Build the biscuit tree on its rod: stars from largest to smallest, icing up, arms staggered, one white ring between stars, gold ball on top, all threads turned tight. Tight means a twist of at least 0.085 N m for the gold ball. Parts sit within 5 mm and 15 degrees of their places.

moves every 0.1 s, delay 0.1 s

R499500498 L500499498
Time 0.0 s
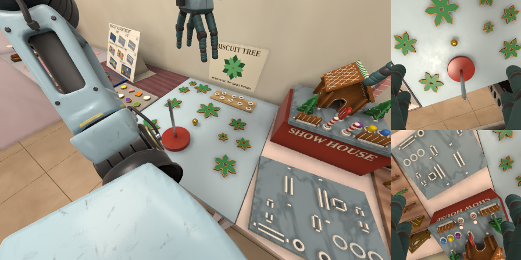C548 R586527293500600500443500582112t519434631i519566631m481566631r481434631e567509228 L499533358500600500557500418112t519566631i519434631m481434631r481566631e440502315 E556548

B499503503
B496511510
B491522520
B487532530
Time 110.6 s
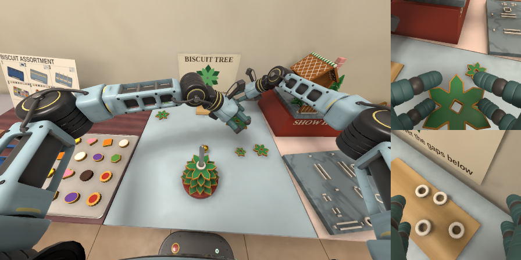C547 R553596399457572555579500561112t519434632i519566631m481566631r481434631e591552293 L538576334579561513516500401030t519525613i519479614m481469616r481533617e421548303 E503547

L463454457500526500500
L462456456500526499500
L461459455500526499500
L460467453499526500500
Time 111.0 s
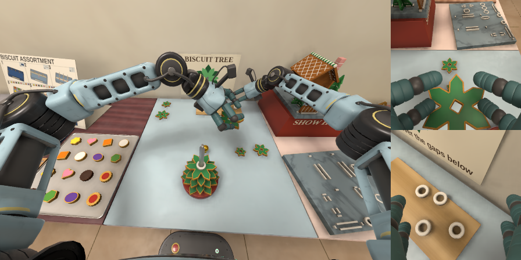C547 R553596399457572555579500561112t519434632i519566631m481566631r481434631e591552293 L525560319579560490486501401030t519525613i519479614m481469616r481533617e413549300 E503547

L459476450499526500500e479504490
L459488448499525500500e479505489
L461497448499524500500
L468503456499520500500
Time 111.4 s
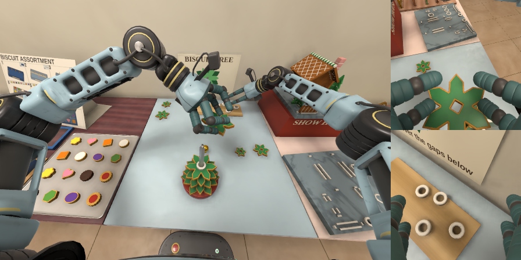C547 R553596399457572555579500561112t519434632i519566631m481566631r481434631e591552293 L515555305575560472464501407030t519525613i519479614m481469616r481533617e406550296 E503547

L476504467499515500500
L485503480499510501500
L492501489
hold
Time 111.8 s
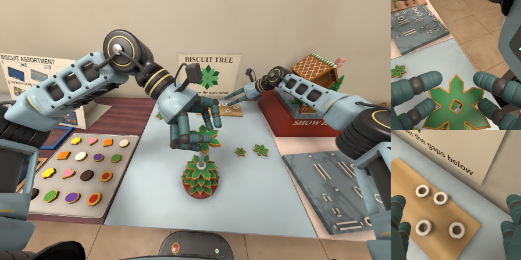C547 R553597399457572555579500561112t519434632i519566631m481566631r481434631e591552294 L507556295569560460450500413030t519525613i519479614m481469616r481533617e402552294 E503547

L499500497500501500500
hold
hold
hold
hold
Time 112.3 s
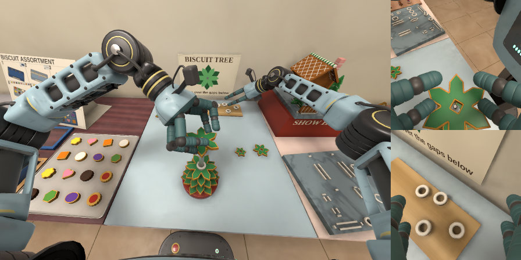C547 R553597399457572555579500561112t519434632i519566631m481566631r481434631e591552294 L507556294569560459449500414030t519525613i519479614m481469616r481533617e402553294 E503547

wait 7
Rt500506500i500494500m500494500r500506500 L501503499501501501500
R499500498500500499500t500512500i500488500m500488500r500512500 L502506498
Ri500488500m500489500r500512500 L502510498
Rt500510499i500489500m500490499r500511500 L502512498501501501500
R500500499t500510500i500489500m500490500r500511500 L501514499
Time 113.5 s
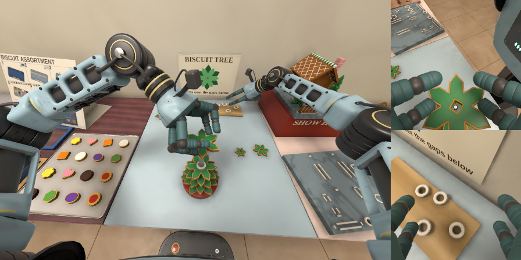C547 R553597399458572555579500561088t519448631i519552631m481552631r481448631e591552294 L508559294568561459448500414030t519525613i519479614m481469616r481533617e403553294 E503547

R500501499t500510500i500489500m500489500r500511500 L500514499
R500502499t500511500i500489500m500488500r500511500 L500515499
R500503498t500510500i500489500m500489500r500511500 L500516499
R500504498t500511500i500489500m500489500r500511500 L500519499
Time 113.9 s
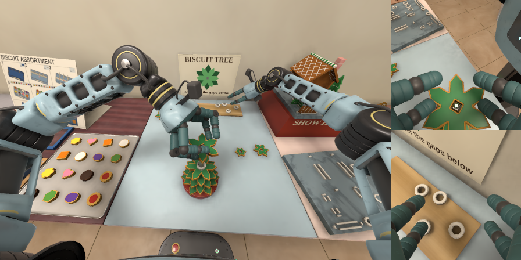C547 R553598399458572555579500561065t519460632i519541631m481541631r481459631e591552294 L508564294567562459448500415030t519525613i519479614m481469616r481533617e402555294 E503547

R500505498t500511500i500488500m500489500r500512500 L499523499
R500509499t500511500i500488500m500488500r500512500 L499533499
R500513499t500503499i500495499m500494499r500505499 L499541499e495515495
R500517499t500504500i500496500m500496500r500504500 L500541499
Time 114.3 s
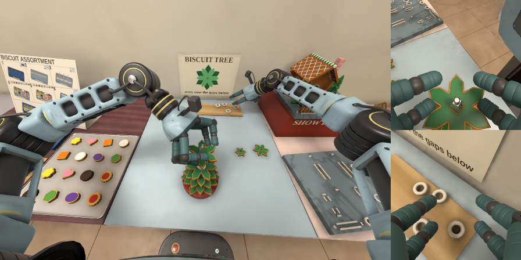C547 R553601399458572555579500561041t519472631i519529631m481528631r481471631e591553294 L508574294567562459448500415030t519525613i519479614m481469616r481533617e401559293 E503547

R500519498t500505499i500495499m500495499r500505499 L500534499
R500518498t500509498i500488497m500489497r500512497 L500523499
R500515498t500502499i500497499m500496499r500503499 L499514499
R500512498t500497501i500502501m500502501r500498501 L499508499
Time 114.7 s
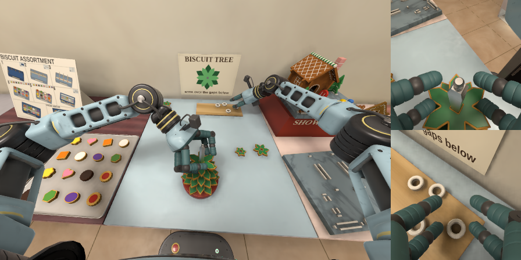C547 R553606399458572555579500561028t519478630i519522630m481522630r481478630e591556294 L508582294567561459448500415030t519525613i519479614m481469616r481533617e400563292 E503547

R500508499t500503501i500498501m500498501r500502501 L498503499t500500501
R500506499t500503501i500497501m500497501r500503501 L496498501t500504505i500495504m500506501r500492501
Rt500505500 L493494503t500510511i500486511m500497509r500502508
Rt500501500 L493494503t500515513i500484513m500490512r500508511
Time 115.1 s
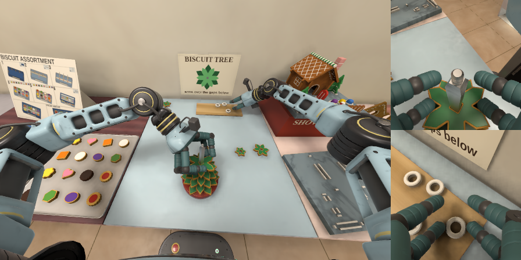C547 R553608400458572555579500561024t519480631i519520631m481521631r481479631e590557294 L507582295567562459448500415040t519530619i519474619m481467619r481534620e399563291 E503547

Rt500504499i500495499m500495499r500506499 L495494503t500511509i500484510m500489510r500510509
R500501499t500508498i500489497m500488497r500512497 L497490502t500508504m500491506
R500499499t500511496i500484494m500483494r500517494 L495483503m500497502r500503502
R500492499i500488495 L481478511t500502501
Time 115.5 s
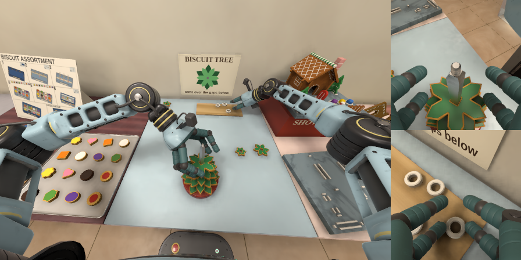C547 R553608400458572555579500561007t519488629i519511628m481518631r481481631e590557294 L506579296567562459448500415068t519542628i519458628m481456629r481543629e399562291 E503547

R499482496t500495502i500507503m500500501r500502501 L465477522
R494469487501497500500r500501501e513480493 L452482533500498500500e488497489
R487459474501493500500i500510504 L448488542500495501500t500497495i500504493m500504492r500496492e482493484
R480458460500489500500r500503500 L453500550500490501500t500497500i500504500m500504500r500496500e484496485
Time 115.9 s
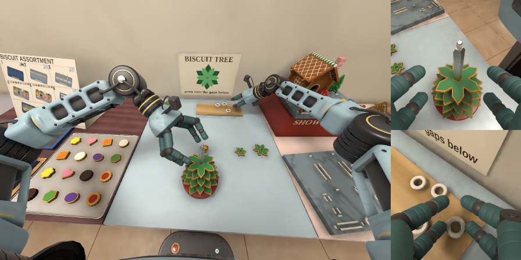C547 R552600397457572554578499563016t519483631i519516631m481519632r481480632e594552292 L494573304568562460450500414067t519542628i519459627m481458628r481542628e394560287 E503547

R475461450500485500500r500503499 L460511557501486502500t500494500i500509500m500509500r500491500e489498489
R472465444499483500500m500497499r500504499 L467521561501482503500t500499497i500500499m500501499r500499499e494500494
R470467441499482500500 L472526563502480504500t500497498i500504498m500505498r500495498
R469467440499482500500m500496499 L474528564502479504500t500495498i500509497m500509497r500491497
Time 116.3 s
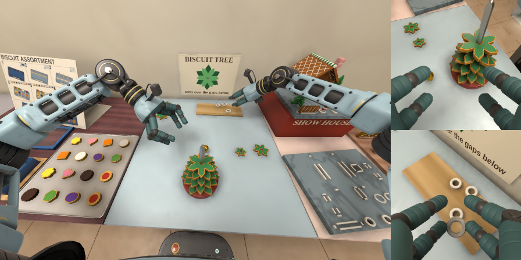C547 R543588379448572546565499576018t519483631i519517631m481519632r481481632e603545285 L481578325573564474467500406057t519537625i519464625m481464626r481535626e391559284 E503547

R469467439499482500500 L474528564502479504500t500501497i500498496m500498496r500502496
R469467439499481500500r500504498 L474529565501479504500t500501499i500498500m500498500r500502500
R469468439499481500500m500495498 L475530565501478504500t500498499i500502499m500503499r500498499
R469468440499481500500r500505498 L475530565501478504500t500501500i500499500m500499500r500502500
